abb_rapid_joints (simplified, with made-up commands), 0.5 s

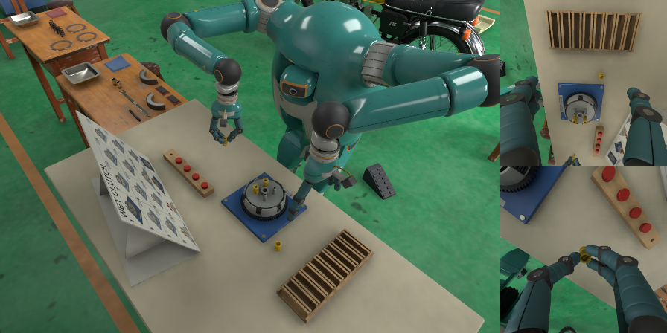R joints 98 41 -73 111 88 -92 133, 398 -36 121, 5 -5 -100, 74 -67 7, 6, tips 0 -12 145, 12 10 147, -12 11 147. L joints 135 90 -121 110 -69 77 37, 427 348 204, 0 1 -100, 100 0 0, 126, tips 0 76 145, 12 -74 146, -12 -74 147. Torso joints 460. Base. Camera 882 630 848, -46 -52 -72, -76 65 1
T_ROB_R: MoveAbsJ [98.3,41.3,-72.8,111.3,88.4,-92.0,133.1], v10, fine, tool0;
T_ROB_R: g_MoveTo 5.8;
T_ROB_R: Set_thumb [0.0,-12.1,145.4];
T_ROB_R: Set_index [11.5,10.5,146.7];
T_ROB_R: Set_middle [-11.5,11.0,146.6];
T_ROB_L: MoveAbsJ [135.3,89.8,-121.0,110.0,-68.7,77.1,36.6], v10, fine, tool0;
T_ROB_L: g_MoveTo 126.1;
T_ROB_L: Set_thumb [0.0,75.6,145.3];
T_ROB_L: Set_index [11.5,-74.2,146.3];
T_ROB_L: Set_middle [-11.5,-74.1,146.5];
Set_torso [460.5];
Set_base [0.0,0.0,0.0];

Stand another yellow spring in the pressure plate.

T_ROB_R: MoveAbsJ [105.9,20.5,-73.2,90.3,89.5,-93.4,134.8], v300, fine, tool0;
T_ROB_R: g_MoveTo 0.0;
T_ROB_R: Set_thumb [0.0,0.1,139.7];
T_ROB_R: Set_index [11.5,0.7,142.9];
T_ROB_R: Set_middle [-11.5,1.1,142.7];
T_ROB_L: MoveAbsJ [135.4,89.9,-120.9,110.1,-68.7,77.1,36.6], v10, fine, tool0;
T_ROB_L: Set_thumb [0.0,75.9,144.6];
T_ROB_L: Set_index [11.5,-73.5,146.4];
T_ROB_L: Set_middle [-11.5,-73.2,146.3];
Set_base [0.1,0.0,0.0];
